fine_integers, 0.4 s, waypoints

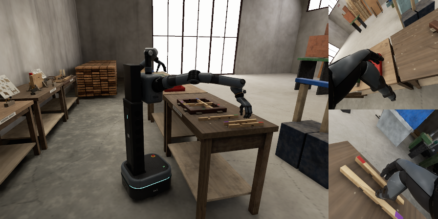R 500 -716 78, 0 2 -100, -12 -99 -2, 44, tips 17 16 124, 26 77 125, 6 77 124, -15 77 121. L 427 430 302, 0 0 -100, -100 0 0, 96, tips 17 13 122, 29 -106 123, 6 -107 125, -18 -107 121. Base. Camera -716 -1587 542, 48 82 -30, 86 -51 0
50038,-71557,7806,-31171,1924,32,4393,1675,1642,12369,2628,7716,12526,560,7655,12443,-1529,7718,12120,42690,43027,30228,-22212,22214,-13,9600,1687,1270,12194,2906,-10602,12347,560,-10694,12458,-1799,-10701,12100,0,0,0

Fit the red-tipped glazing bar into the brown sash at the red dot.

49633,-75379,6081,-31085,3747,-13,4418,1686,1670,12365,2615,7722,12523,560,7660,12438,-1508,7703,12088,42680,43064,30228,-22215,22214,-7,9600,1687,1270,12194,2906,-10602,12347,560,-10694,12458,-1799,-10701,12100,0,0,2
